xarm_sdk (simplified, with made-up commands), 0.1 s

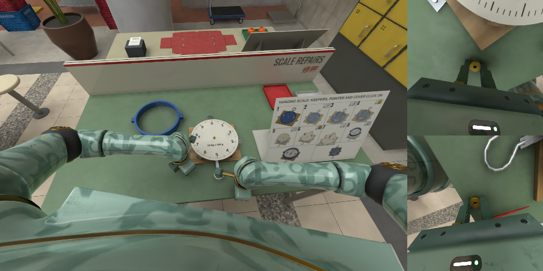R 264 -97 14, 0 0 -100, 100 8 0, 22. L 308 129 14, 0 -1 -100, -57 -82 1, 24. Base. Head 9 58. Camera 110 11 633, 52 9 -85, 16 -99 0
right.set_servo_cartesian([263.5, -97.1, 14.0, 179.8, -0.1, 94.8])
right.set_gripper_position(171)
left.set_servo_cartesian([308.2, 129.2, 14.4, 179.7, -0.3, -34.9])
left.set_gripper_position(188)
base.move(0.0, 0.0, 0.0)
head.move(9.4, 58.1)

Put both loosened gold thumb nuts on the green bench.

right.set_servo_cartesian([263.8, -97.2, 10.7, 179.8, -0.2, 95.0])
right.set_gripper_position(337)
left.set_servo_cartesian([308.5, 129.2, 12.1, 179.6, -0.2, -34.9])
left.set_gripper_position(296)
base.move(0.0, 0.2, 0.0)
head.move(9.4, 58.0)
